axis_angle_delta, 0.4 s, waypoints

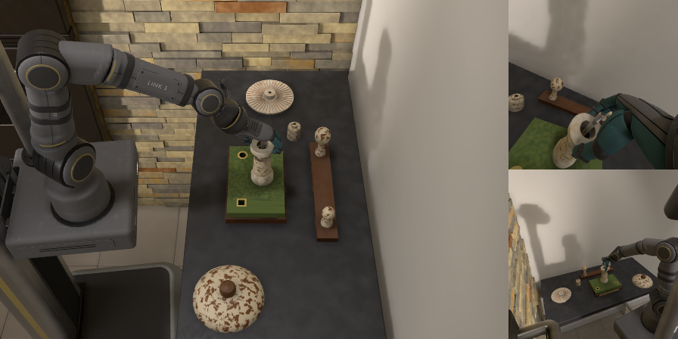R 492 42 172, 11 23 -97, 91 -41 1, 50, tips 13 6 105, 20 69 105, 6 69 105. Base. Camera 383 -779 1134, 7 61 -79, 99 -11 0

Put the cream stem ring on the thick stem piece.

position: 0.0 0.0 -0.8; rotation: -0.99 -0.16 0.00 1.4; gripper: 3.5; thumb: 0.2 2.9 -0.5; index: -0.2 -1.6 -0.2; middle: 0.0 -1.4 -0.3
base: 0.0 0.0 0.0
